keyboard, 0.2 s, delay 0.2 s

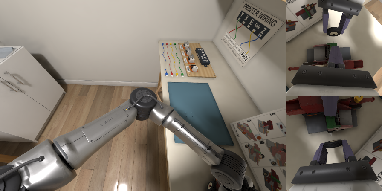R 393 523 -145, -29 85 44, 64 -17 75, 45. L 329 498 -83, 46 69 -56, -78 1 -63, 0. Base. Head 34 54. Camera 596, 0 81 59, 100 0 0

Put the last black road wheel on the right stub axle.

R> x10
